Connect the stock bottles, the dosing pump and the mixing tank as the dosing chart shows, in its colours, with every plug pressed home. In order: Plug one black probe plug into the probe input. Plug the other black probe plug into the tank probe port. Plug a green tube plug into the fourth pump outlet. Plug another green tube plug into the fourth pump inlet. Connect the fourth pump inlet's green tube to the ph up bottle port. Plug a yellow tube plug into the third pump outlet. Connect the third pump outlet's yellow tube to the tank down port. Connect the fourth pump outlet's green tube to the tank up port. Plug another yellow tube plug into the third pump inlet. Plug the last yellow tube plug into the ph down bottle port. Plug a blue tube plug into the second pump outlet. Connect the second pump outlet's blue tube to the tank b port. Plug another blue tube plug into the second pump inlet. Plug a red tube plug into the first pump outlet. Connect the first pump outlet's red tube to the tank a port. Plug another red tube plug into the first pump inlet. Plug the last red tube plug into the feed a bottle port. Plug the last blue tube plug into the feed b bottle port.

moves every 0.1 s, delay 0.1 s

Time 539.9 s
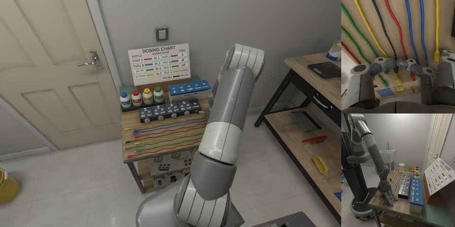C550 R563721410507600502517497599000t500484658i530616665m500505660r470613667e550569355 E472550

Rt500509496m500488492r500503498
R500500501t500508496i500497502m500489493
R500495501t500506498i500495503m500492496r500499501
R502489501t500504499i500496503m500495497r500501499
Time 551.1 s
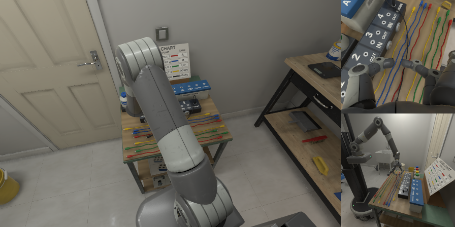C550 R490698407548583529551501414015t500480658i530625657m500518660r470625657e483556343 E472550

R459499473486513526500
R459499472487513527500
R460499473488513527500
R462499474490513527500
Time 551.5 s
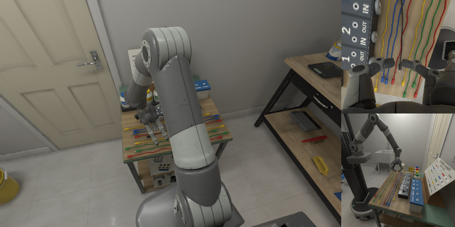C550 R471698394516599506533501406015t500480658i530625657m500518660r470625657e499551345 E472550

R467502477492512524500e545502512
R474506482494509520500e545510517
R483514489496506514500e534516519
R492521494498503508500e521520519
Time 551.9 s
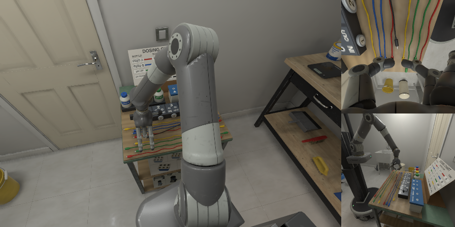C550 R459700386490599498520500402015t500480658i530625657m500518660r470625657e512552348 E472550

R496523498499501504500e513521517
R499520500e509519514
R500513500e507513510
Re506506505
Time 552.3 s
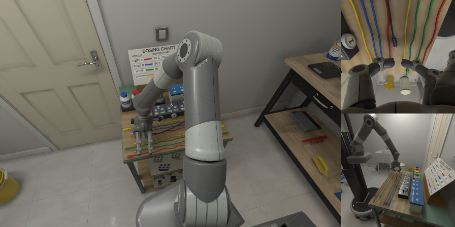C550 R457709385485599497519500402015t500480658i530625657m500518660r470625657e518560355 E472550

R501501500
hold
R500500500
hold
hold
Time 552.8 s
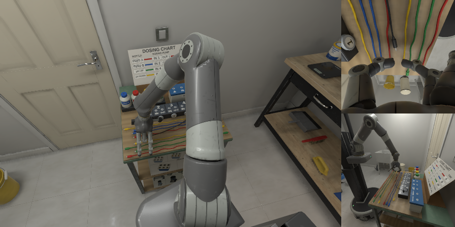C550 R457710385485599497519500402015t500480658i530625657m500518660r470625657e519562357 E472550

R504500502500498499500
R509502504500496498500
R515507508501492497500
R519511511501489496500
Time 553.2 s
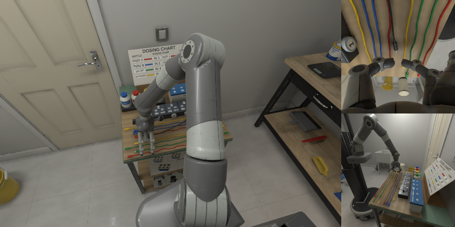C550 R460710386487599497523500403015t500480658i530625657m500518660r470625657e520563357 E472550

R519515511501489496500
R517517509501490496500
R511515506501494497500
R505513502501498499500t500504500m500496501
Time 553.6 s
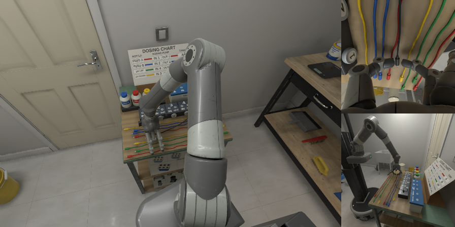C550 R468718390494600496539499408015t500480658i530625657m500518660r470625657e522569361 E472550

R501509500t500505500
R500504500m500495500
R500502499t500499500m500494500
Rm500494500
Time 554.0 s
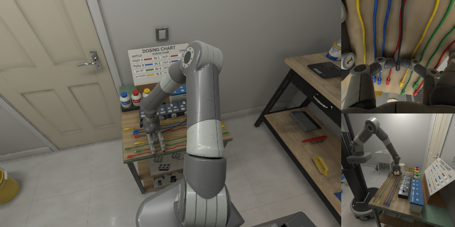C550 R469720391493600497539500408007t500483658i530625657m500514660r470625657e521571362 E472550

Rm500495500
R500502499m500494499
Rm500494500
Rt500502500i500500501m500496498
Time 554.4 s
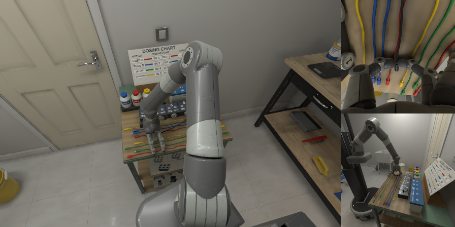C550 R469720391493600497539500408002t500482657i530625657m500508661r470625657e521571362 E472550

Rt500509497i500496503m500488492r500496503
Rt500515493i500493506m500480485r500493506
Rt500516492i500493506m500477483r500493506
Rt500516491i500492506r500492506
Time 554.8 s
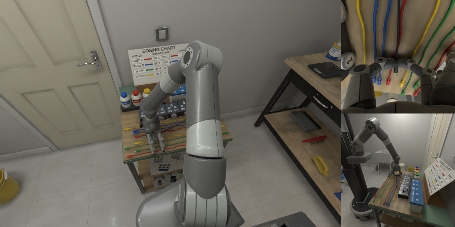C550 R469720391493600498539500408000t500484657i530621660m500505660r470620661e521571362 E472550

Rm500477483r500492506
Rt500516491i500492506r500492506
Rt500517491i500492506r500492505
Rm500476482r500492505
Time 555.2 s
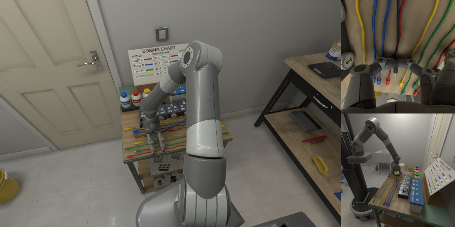C550 R469720391494600497539499408000t500484657i530618662m500504660r470614666e521571362 E472550

Ri500492506r500492505
Rr500492505
R500503500
hold
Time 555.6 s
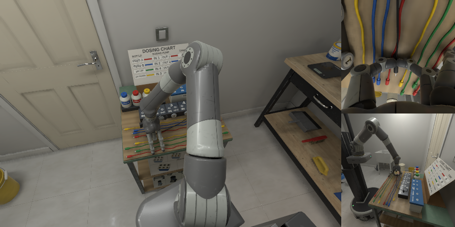C550 R469720391494600496539499408000t500484658i530616664m500505661r470611667e521571362 E472550

Rt500517490i500492505r500492505
R500501500
R500496500
R500491501i500492505m500475481r500492505
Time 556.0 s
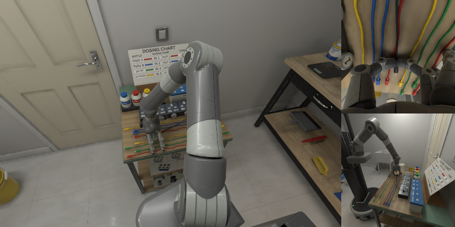C550 R469720390494600496539498408000t500485658i530614665m500505661r470609669e521571362 E472550

R501487502t500517490i500492505r500492505
R503486501i500492505r500494503
R504489502i500492505
R504494502t500517489i500491504m500474480
